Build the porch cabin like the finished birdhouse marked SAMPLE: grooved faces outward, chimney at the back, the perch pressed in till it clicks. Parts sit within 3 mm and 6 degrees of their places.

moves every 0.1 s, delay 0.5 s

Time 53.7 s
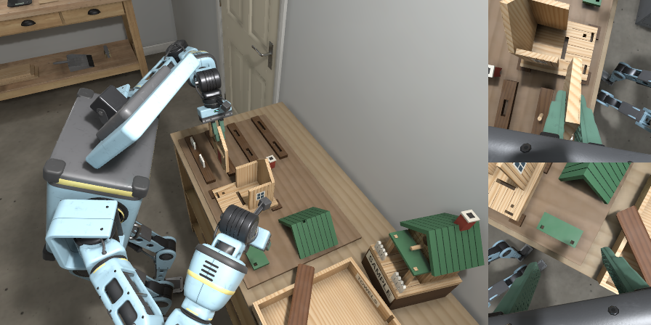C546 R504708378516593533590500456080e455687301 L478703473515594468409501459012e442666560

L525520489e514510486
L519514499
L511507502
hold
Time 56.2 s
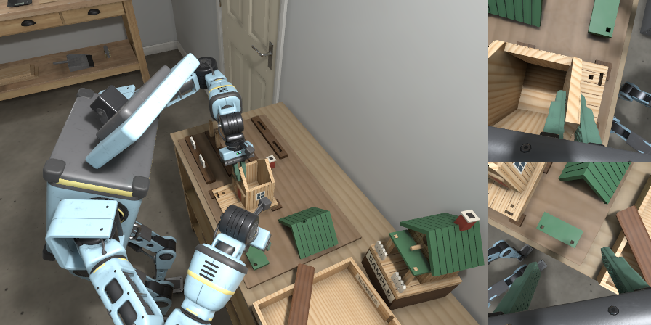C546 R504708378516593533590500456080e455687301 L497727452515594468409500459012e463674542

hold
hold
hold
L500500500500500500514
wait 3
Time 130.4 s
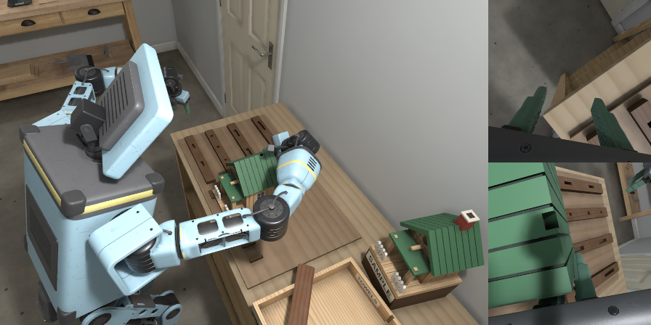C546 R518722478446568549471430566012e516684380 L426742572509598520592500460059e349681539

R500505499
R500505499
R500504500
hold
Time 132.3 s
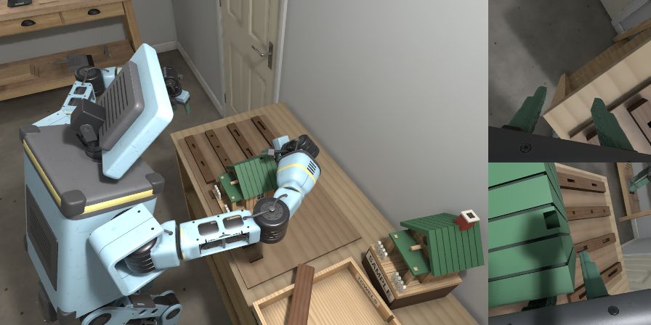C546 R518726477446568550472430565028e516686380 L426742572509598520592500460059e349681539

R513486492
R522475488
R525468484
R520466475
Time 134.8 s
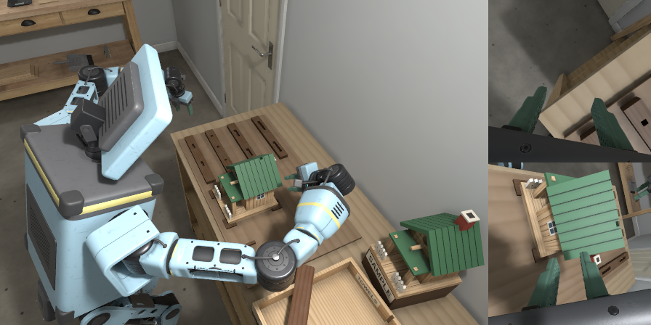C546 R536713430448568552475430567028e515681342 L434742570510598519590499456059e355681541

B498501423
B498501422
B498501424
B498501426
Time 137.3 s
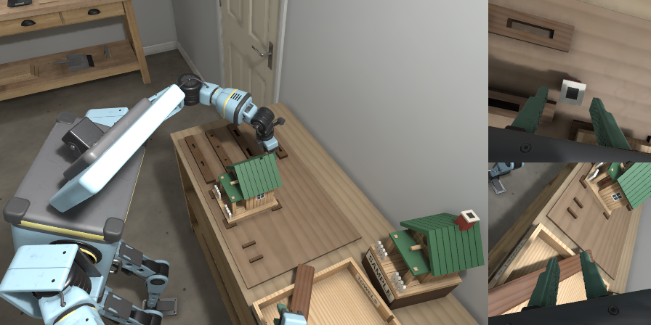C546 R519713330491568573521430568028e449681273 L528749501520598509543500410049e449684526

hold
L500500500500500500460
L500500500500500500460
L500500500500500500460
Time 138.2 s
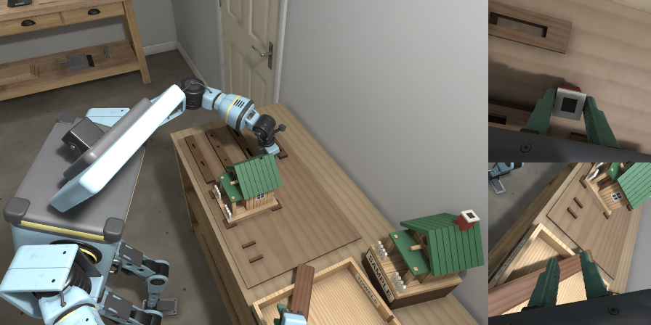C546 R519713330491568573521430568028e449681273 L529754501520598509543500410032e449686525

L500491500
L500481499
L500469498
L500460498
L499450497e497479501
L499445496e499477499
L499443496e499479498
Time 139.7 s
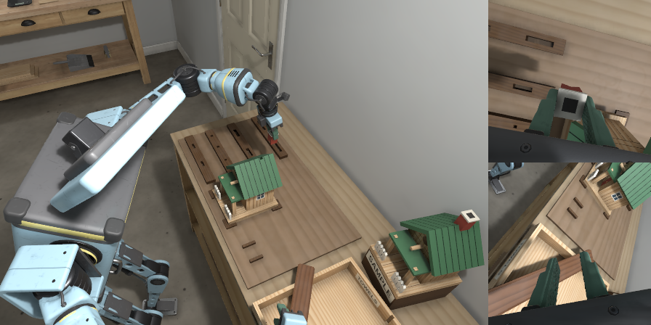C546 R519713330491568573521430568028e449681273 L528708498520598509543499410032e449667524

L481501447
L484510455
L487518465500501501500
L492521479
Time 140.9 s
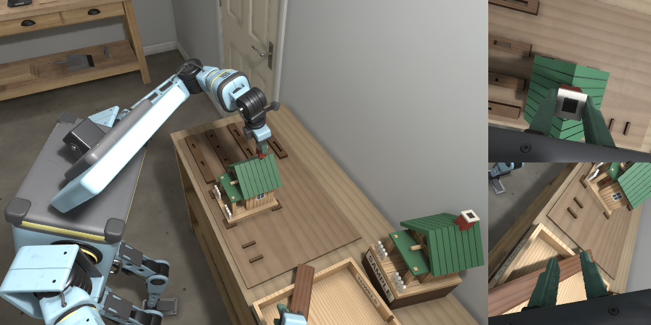C546 R519713330491568573521430568028e449682273 L514699464519598508541500409032e455660515

L500505498499500499500
L500505499
L500505500500500500500
L500505500
L501505500
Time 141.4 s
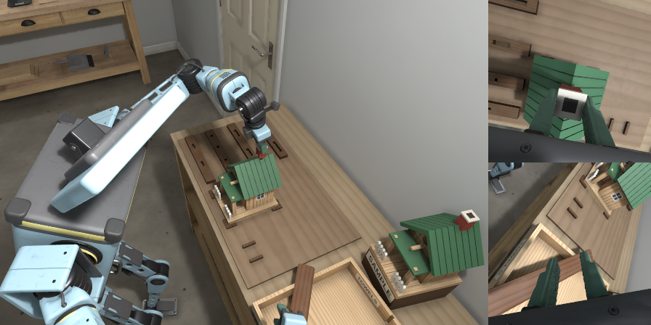C546 R519713330491568573521430568028e449682273 L514699463519598508541500409032e455661515

L501505500
L500504500
L500505500
L500504500
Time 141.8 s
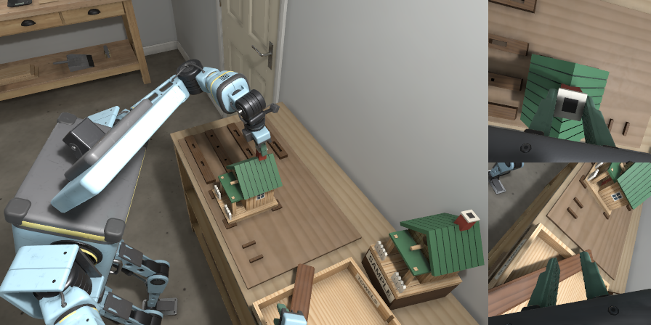C546 R519713330491568573521430568028e449682273 L514701463520598508541499409032e455662515

hold
hold
L500500500
hold
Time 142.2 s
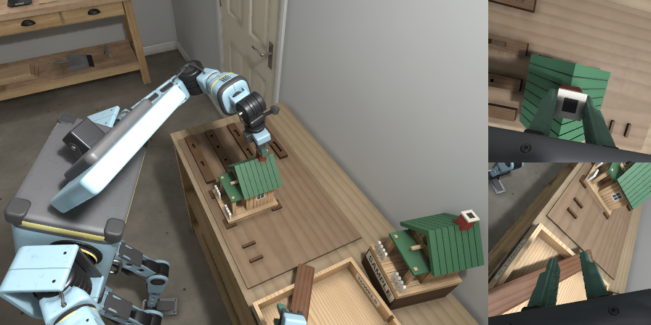C546 R519713330491568573521430568028e449682273 L514703463520598508541499409032e455663516

hold
hold
L500500500500500500518
hold
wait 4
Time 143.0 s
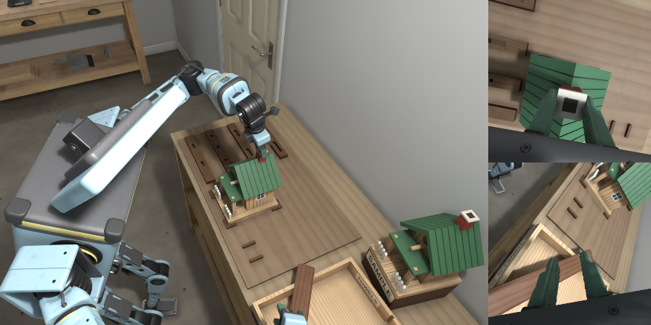C546 R519713330491568573521430568028e449682273 L514703463520598508541499409034e455663516

L499494499
L497486499
L495475498
L491469497
L478472498
L466481499
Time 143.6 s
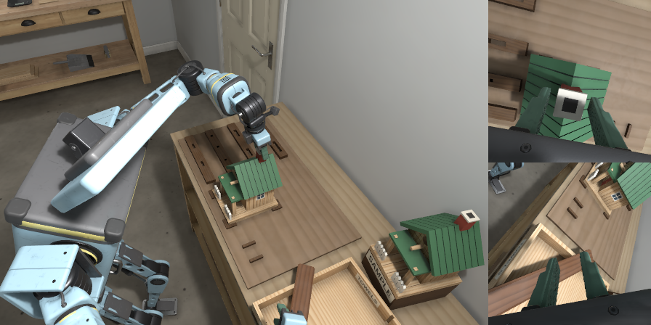C546 R519713330491568573521430568028e449682273 L514703463520598508541499409050e455662516

L461490500
L463497500e484498514
L471500500e486497511
L480500500
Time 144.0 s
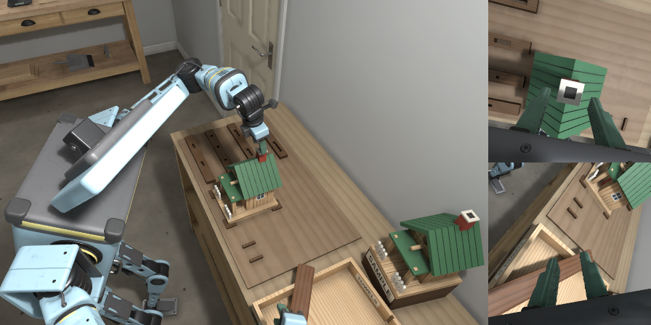C546 R519713330491568573521430568028e449682273 L511692462520598508541499409050e453658516

L490500500
L497500500
hold
hold
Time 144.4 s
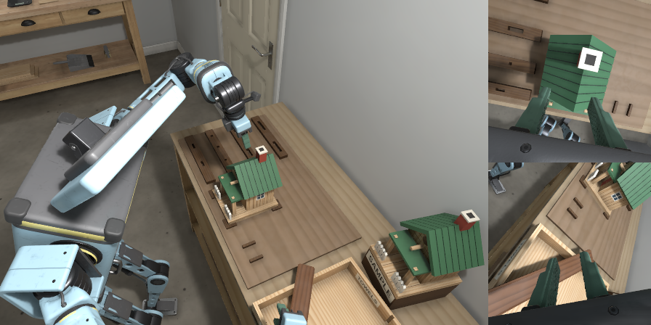C546 R519713330491568573521430568028e449682273 L495689462520598508541499409050e446656521

hold
hold
hold
hold
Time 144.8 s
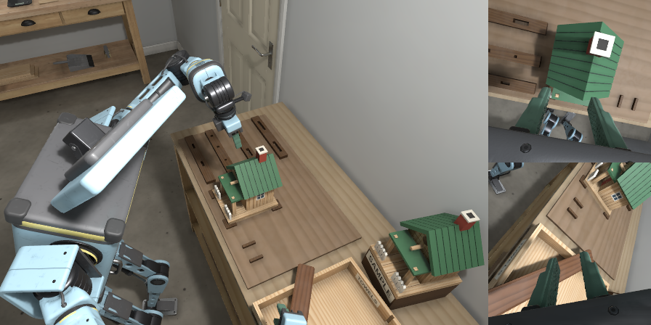C546 R519713330491568573521430568028e449682273 L491689462520598508541499409050e445656522

hold
hold
hold
hold
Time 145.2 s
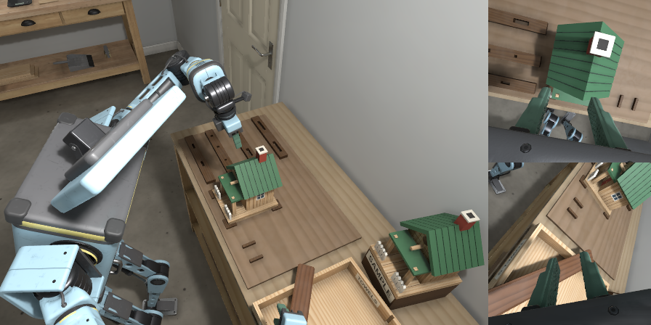C546 R519713330491568573521430568028e449682273 L491689462520598508541499409050e445656522

hold
hold
hold
hold
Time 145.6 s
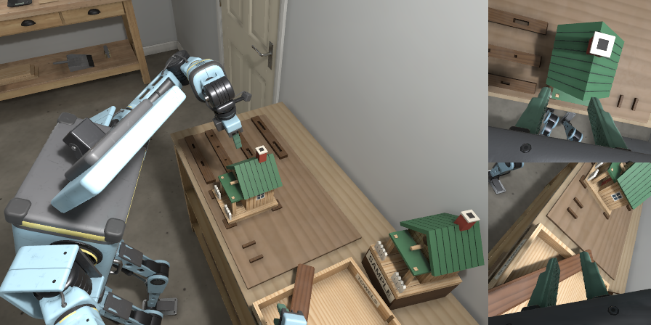C546 R519713330491568573521430568028e449682273 L491689462520598508541499409050e445656522

done
